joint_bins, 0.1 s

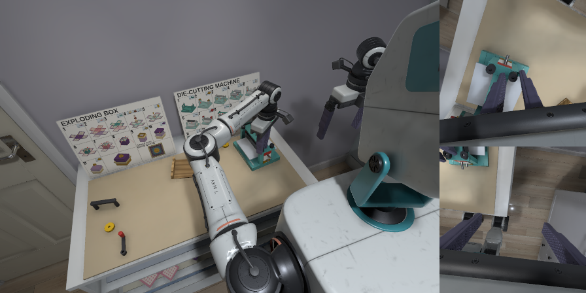R joints 122 51 -95 112 -63 101 -119, 380 -220 256, 0 0 -100, 2 -100 0, 128. L joints 92 5 -85 70 90 -96 101, 505 -11 120, 0 1 -100, -58 81 1, 28. Torso joints 352. Base. Camera -36 302 784, 67 -17 -73, -31 -95 -6

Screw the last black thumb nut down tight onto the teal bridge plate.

128 128 128 128 128 128 128 255 128 128 129 127 127 127 169 57 127 128 128 128
